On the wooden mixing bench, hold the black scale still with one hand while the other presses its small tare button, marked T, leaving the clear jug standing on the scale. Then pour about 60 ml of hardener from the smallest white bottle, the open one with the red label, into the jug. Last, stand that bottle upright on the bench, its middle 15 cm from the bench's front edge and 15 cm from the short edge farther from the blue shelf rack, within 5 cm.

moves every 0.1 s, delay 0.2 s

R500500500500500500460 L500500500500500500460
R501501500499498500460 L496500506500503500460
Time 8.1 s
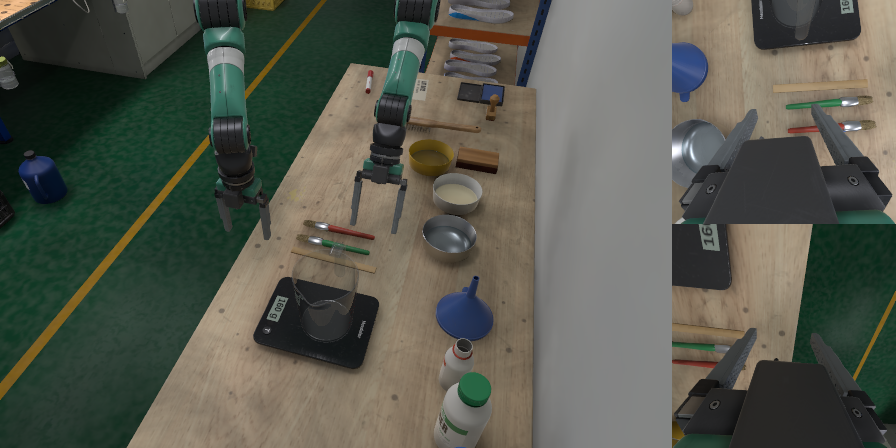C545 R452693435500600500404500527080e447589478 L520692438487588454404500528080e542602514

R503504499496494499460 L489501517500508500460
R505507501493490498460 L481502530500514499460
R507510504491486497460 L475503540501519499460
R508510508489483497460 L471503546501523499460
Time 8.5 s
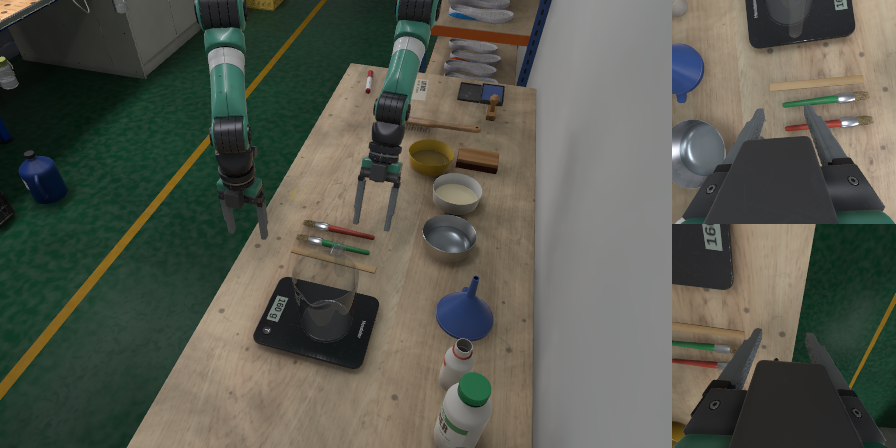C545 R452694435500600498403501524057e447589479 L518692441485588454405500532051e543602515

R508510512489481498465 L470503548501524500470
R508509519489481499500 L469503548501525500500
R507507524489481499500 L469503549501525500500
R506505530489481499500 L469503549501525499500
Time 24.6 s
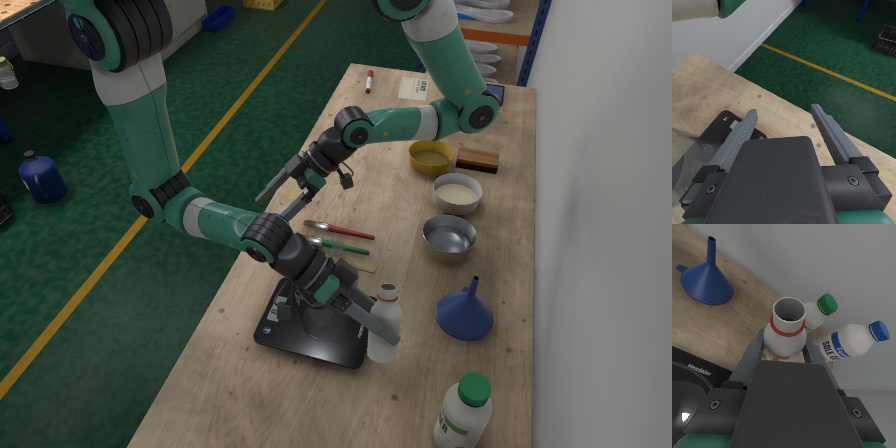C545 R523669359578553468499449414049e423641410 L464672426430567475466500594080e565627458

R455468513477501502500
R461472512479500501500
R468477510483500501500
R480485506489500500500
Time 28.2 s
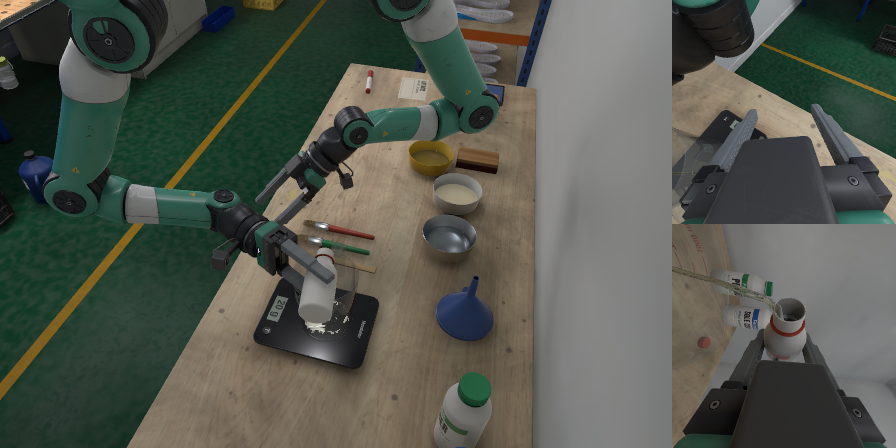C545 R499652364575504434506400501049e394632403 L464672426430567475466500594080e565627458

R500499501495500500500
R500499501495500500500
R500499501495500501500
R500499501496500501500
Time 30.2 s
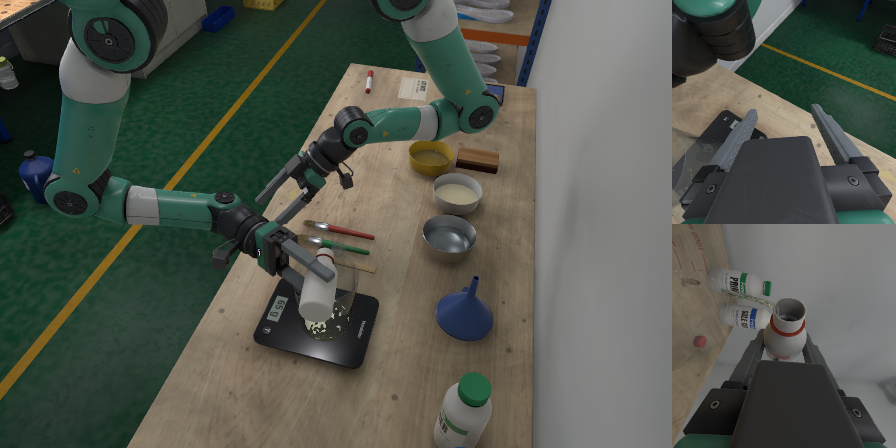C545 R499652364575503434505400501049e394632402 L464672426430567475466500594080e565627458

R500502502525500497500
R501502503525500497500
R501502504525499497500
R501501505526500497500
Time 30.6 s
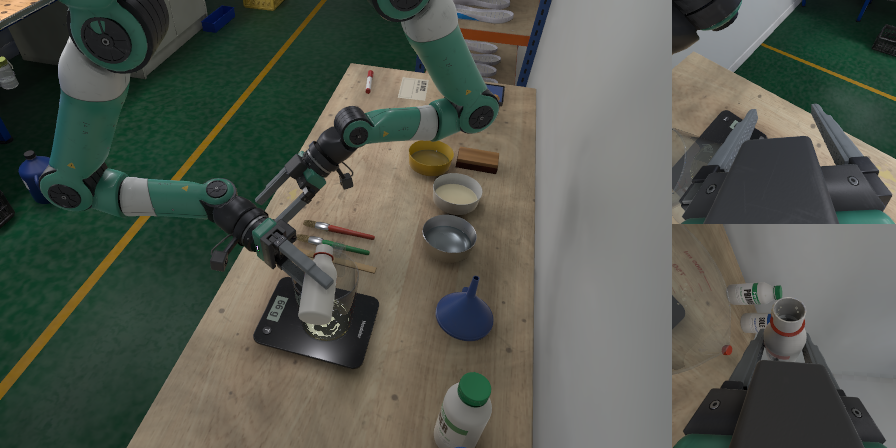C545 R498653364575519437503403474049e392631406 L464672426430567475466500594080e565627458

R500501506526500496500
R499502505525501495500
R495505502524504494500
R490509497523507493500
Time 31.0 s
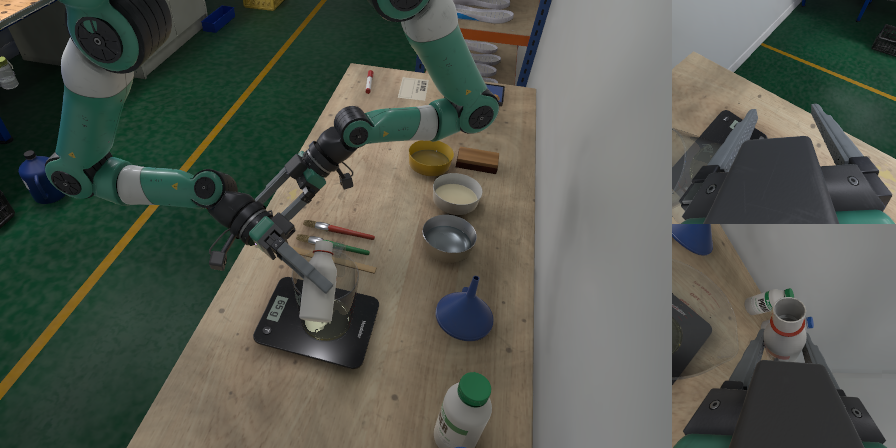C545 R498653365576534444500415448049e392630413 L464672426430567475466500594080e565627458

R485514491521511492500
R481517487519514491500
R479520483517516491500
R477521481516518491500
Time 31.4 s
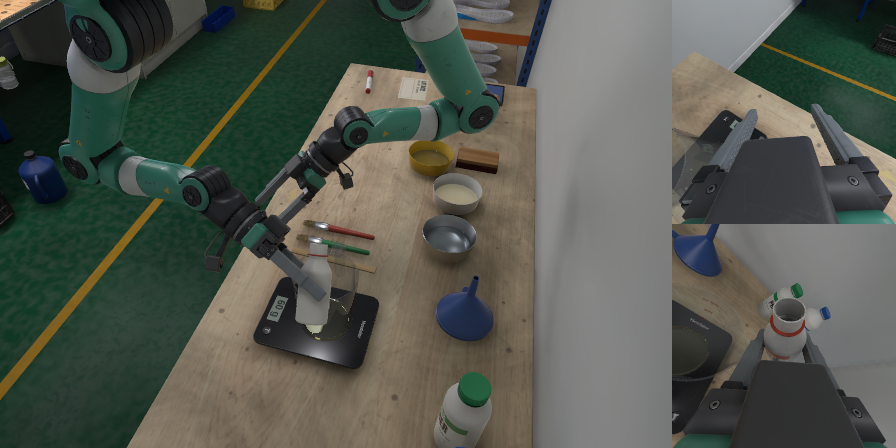C545 R496656365575543449491431428049e395630423 L464672426430567475466500594080e565627458

R476523480515519491500
R475523479514520491500
R474524478513520491500
R473524477512521491500
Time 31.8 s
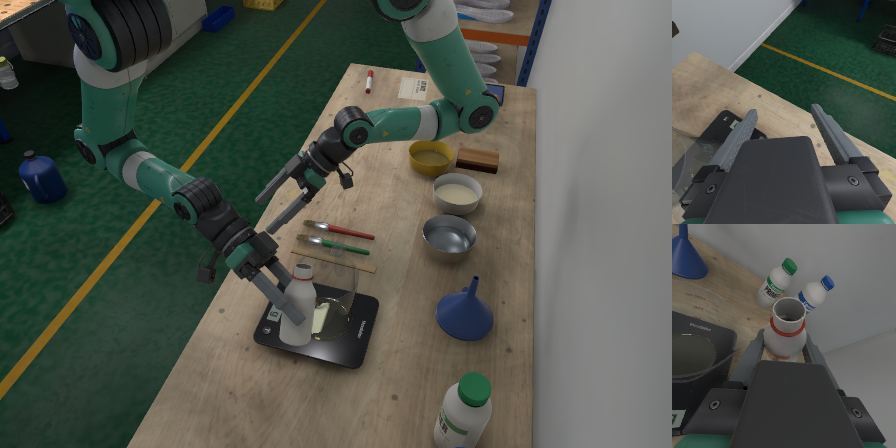C545 R489663359569545444470448420049e398629431 L464672426430567475466500594080e565627458

R473524477512521491500
R472524477512521491500
R472524477512521491500
R472525477511521491500
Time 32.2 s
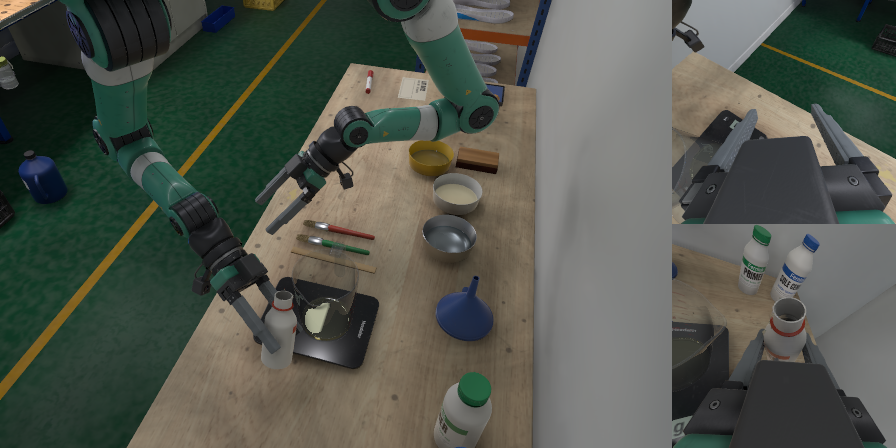C545 R481670352561547436447463423049e404629437 L464672426430567475466500594080e565627458

R471525476511522491500
R471525476511522492500
R470524476511522492500
R470523476511522492500
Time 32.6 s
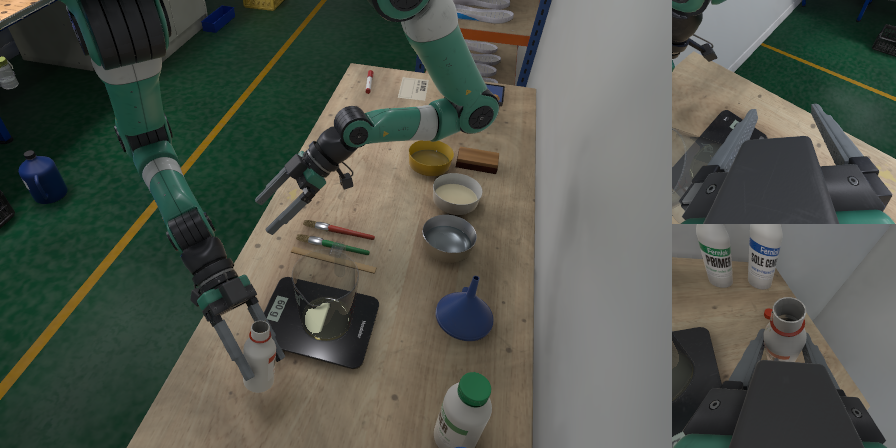C545 R472678344550550429428479434049e412631439 L464672426430567475466500594080e565627458

R469521474510522492500
R469520474509521493500
R475525478506516496500
R482530484503511498500
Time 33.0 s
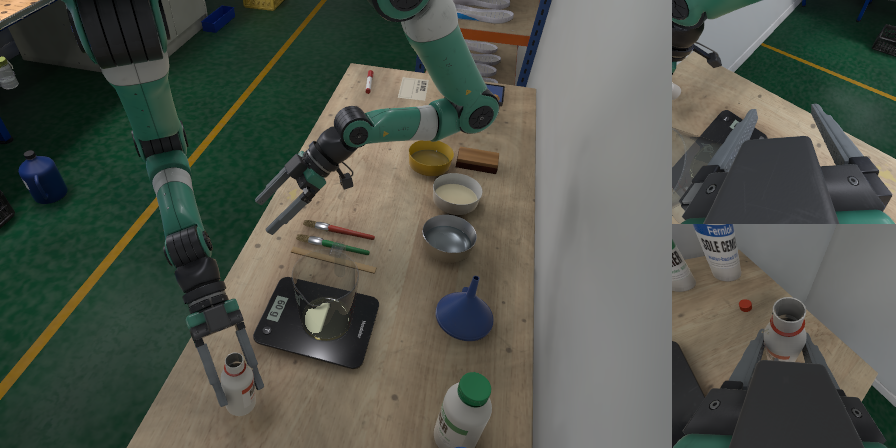C545 R463686336537555425412494452049e419633437 L464672426430567475466500594080e565627458

R490530491
R495525496500503500500
R498517499
R499511500
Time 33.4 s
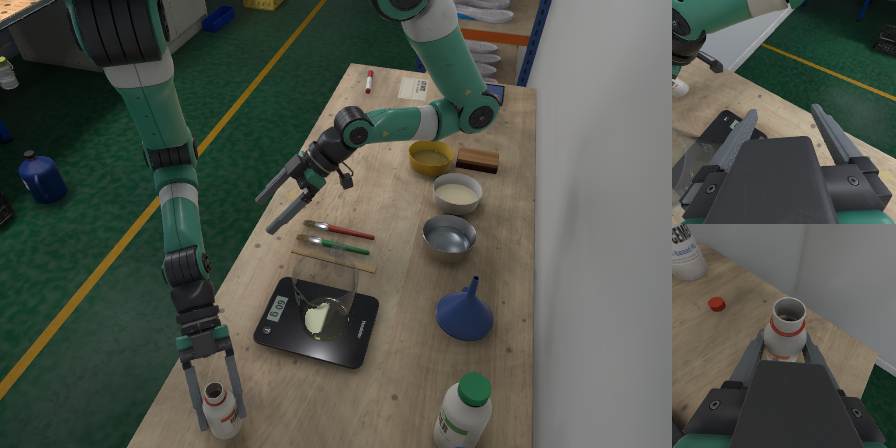C545 R457695330528558423406500466049e424636432 L464672426430567475466500594080e565627458

hold
hold
hold
hold
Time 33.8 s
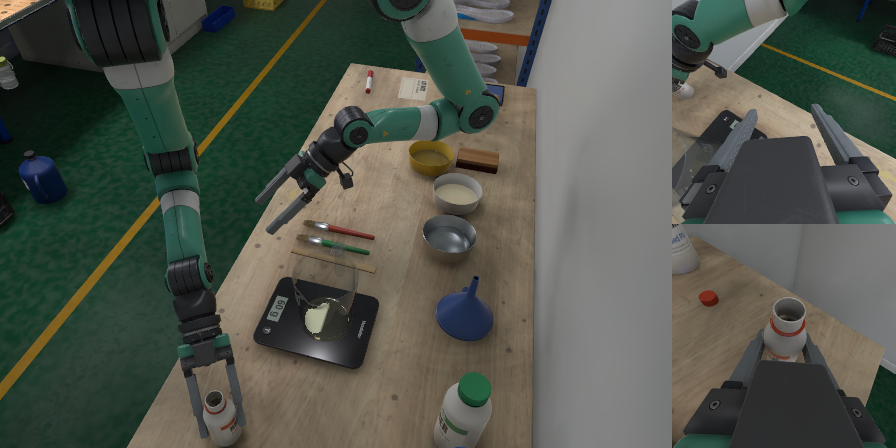C545 R456699330527557423406500467049e425637431 L464672426430567475466500594080e565627458

R500500500
hold
hold
hold
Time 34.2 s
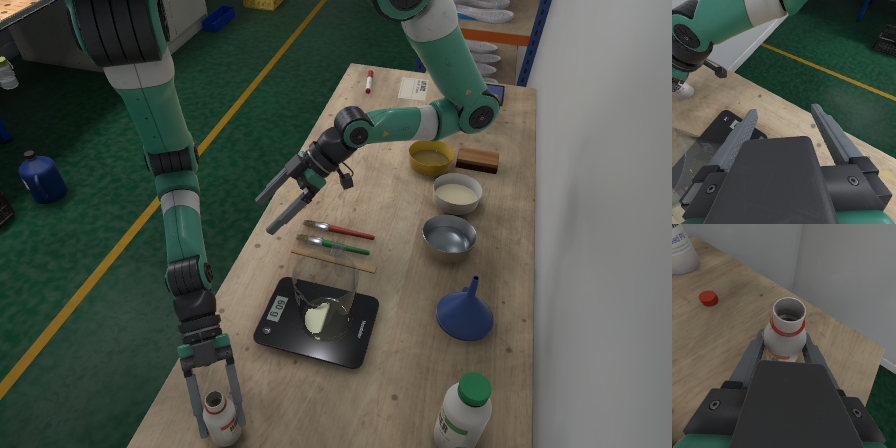C545 R456699330527557423406500467049e425637431 L464672426430567475466500594080e565627458

hold
hold
hold
hold
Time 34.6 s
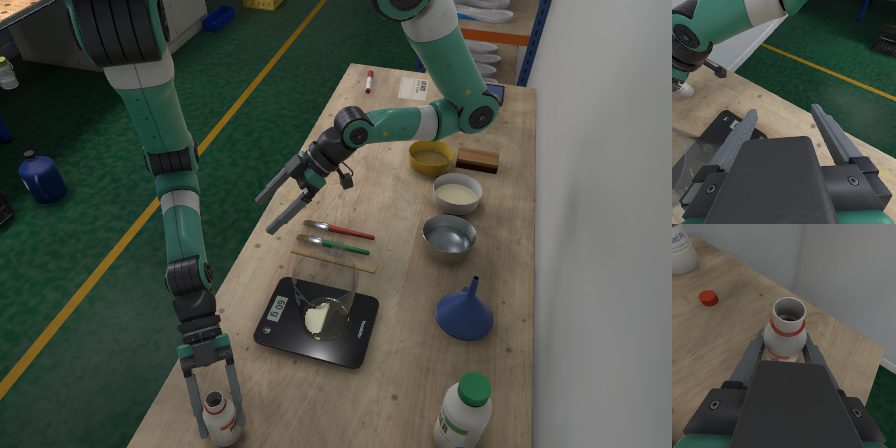C545 R456699330527558423406500467049e425637431 L464672426430567475466500594080e565627458

R500500500500500500511
hold
hold
hold
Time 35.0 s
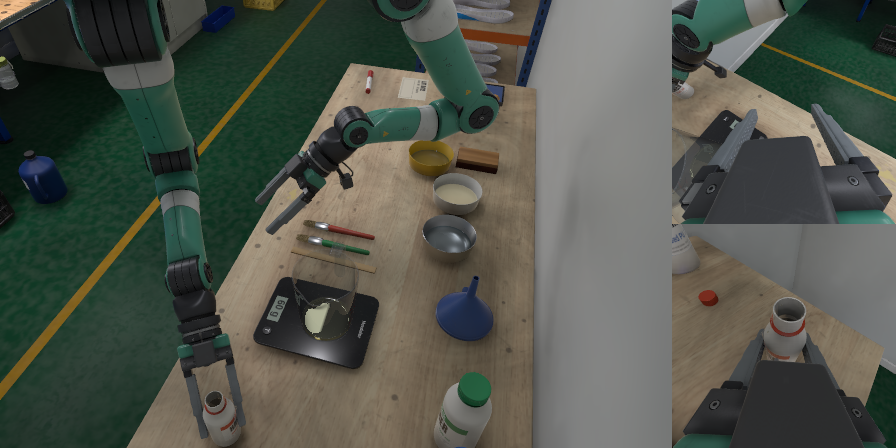C545 R456699330527558423406500467049e425637431 L464672426430567475466500594080e565627458

R499499502500500500520
R497497510
R494492521501500500500
R491483531
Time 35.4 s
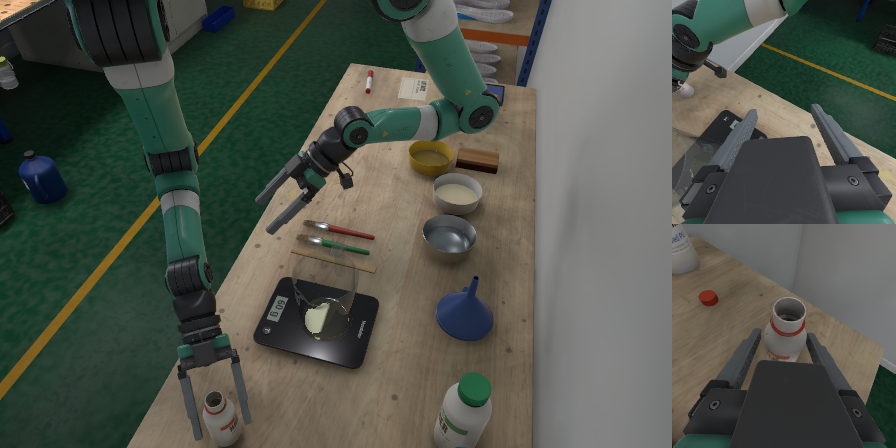C545 R456699330527558423406500467074e425637431 L464672426430567475466500594080e565627458

R489473535
R489467534
R490464530
R493468523500499500500
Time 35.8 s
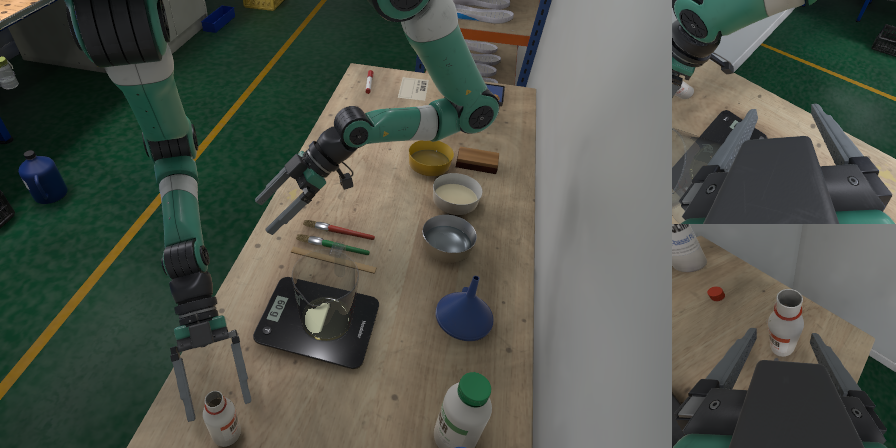C545 R453695338527558423406500467080e423633439 L464672426430567475466500594080e565627458

R495475515
R498485508
hold
R500497501
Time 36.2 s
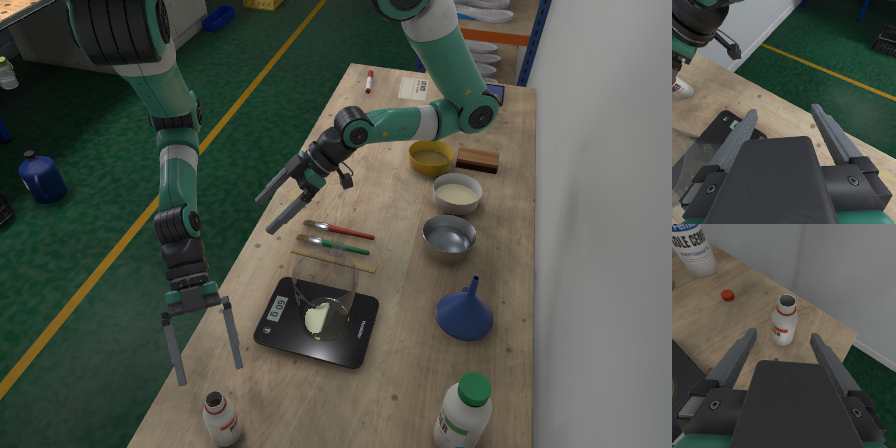C545 R450684346527559424406500467080e425626450 L463672426430567475466500594080e565627458

hold
hold
hold
hold
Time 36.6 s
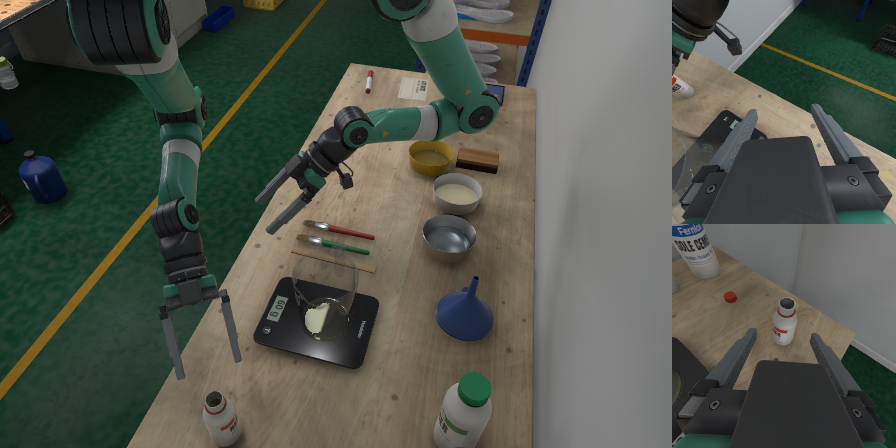C545 R450682347527559424406500466080e426625452 L464672426430567475466500594080e565627458

hold
hold
hold
hold
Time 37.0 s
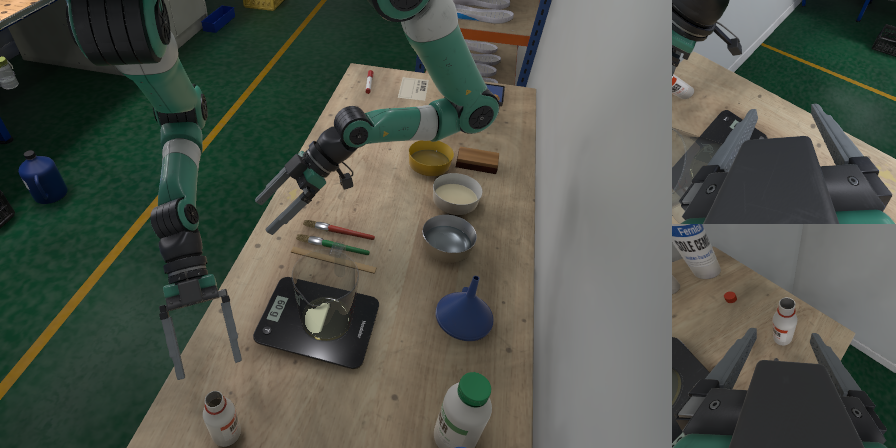C545 R450682347527559424406500466080e426625452 L464672426430567475466500594080e565627458

hold
hold
hold
hold
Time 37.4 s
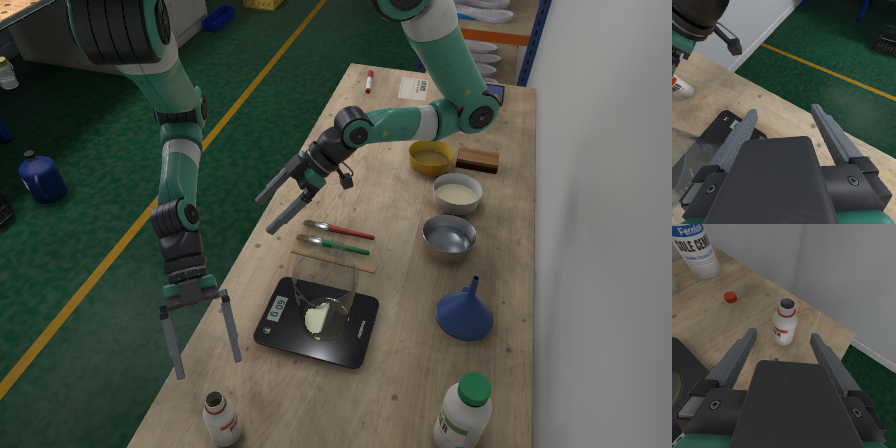C545 R450682347527559424406500466080e426625452 L464672426430567475466500594080e565627458

hold
hold
hold
hold
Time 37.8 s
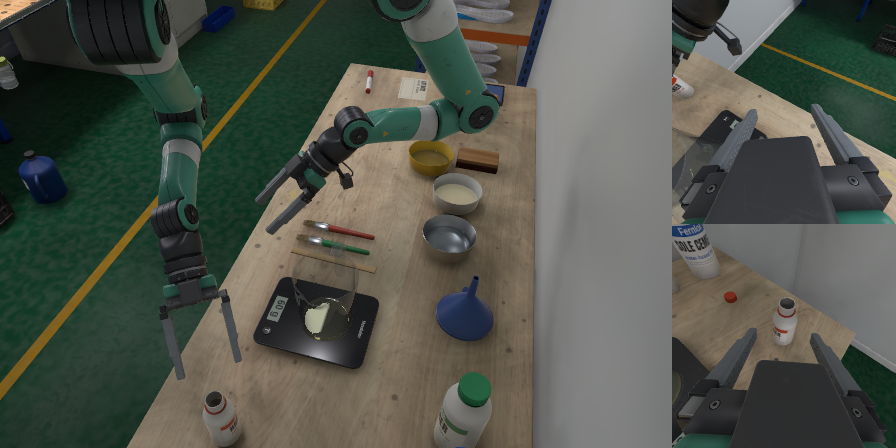C545 R450682347527559424406500466080e426625452 L464672426430567475466500594080e565627458

done
